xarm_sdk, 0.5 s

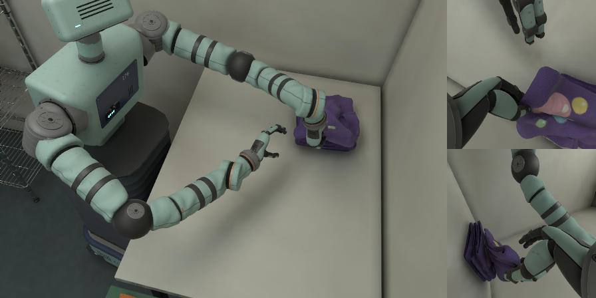R 564 130 136, 51 66 -54, -11 68 73, 59, tips 13 4 105, 18 75 105, 3 76 105. L 668 212 146, 23 78 -58, -16 62 77, 1, tips 14 -35 103, 19 -48 105, 3 -48 103. Base. Camera 732 -584 1018, -27 55 -79, 90 44 0
right.set_servo_cartesian([563.9, 129.6, 136.0, 126.8, 25.1, 159.8])
right.set_gripper_position(622)
right.move_thumb(12.7, 3.8, 105.0)
right.move_index(18.2, 75.2, 105.5)
right.move_middle(3.2, 75.5, 105.0)
left.set_servo_cartesian([668.5, 211.9, 146.5, 127.3, 15.7, 175.3])
left.set_gripper_position(10)
left.move_thumb(13.9, -34.7, 103.2)
left.move_index(18.6, -48.4, 105.0)
left.move_middle(3.3, -48.1, 103.4)
base.move(0.0, 0.0, 0.0)

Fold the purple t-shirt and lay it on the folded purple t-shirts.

right.set_servo_cartesian([566.4, 147.9, 133.1, 121.3, 28.5, 157.4])
right.set_gripper_position(615)
right.move_thumb(12.7, 3.7, 104.7)
right.move_index(17.5, 75.4, 105.5)
right.move_middle(3.3, 74.9, 105.0)
left.set_servo_cartesian([668.6, 211.8, 146.4, 127.3, 15.7, 175.2])
left.set_gripper_position(0)
left.move_thumb(14.1, -46.6, 98.2)
left.move_index(17.4, -38.2, 101.0)
left.move_middle(3.4, -46.3, 102.6)
base.move(0.0, 0.1, 0.0)
